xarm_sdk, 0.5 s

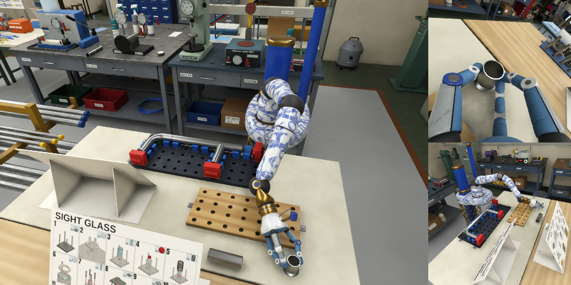R 835 124 36, 79 46 -41, 50 -86 0, 24, tips 0 -42 151, 7 5 146, -7 5 146. Base. Camera 1298 27 818, -77 -21 -60, -26 97 -1
arm.set_servo_cartesian([835.4, 124.4, 36.0, 179.9, -65.8, 30.2])
arm.set_gripper_position(145)
arm.move_thumb(0.0, -42.5, 151.4)
arm.move_index(7.2, 5.3, 146.0)
arm.move_middle(-7.4, 5.2, 146.2)
base.move(0.0, 0.0, 0.0)

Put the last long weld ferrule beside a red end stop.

arm.set_servo_cartesian([835.5, 124.8, 68.7, 179.6, -65.7, 30.6])
arm.set_gripper_position(56)
arm.move_thumb(0.0, -22.6, 147.7)
arm.move_index(1.6, -9.5, 138.9)
arm.move_middle(-3.4, -9.1, 139.9)
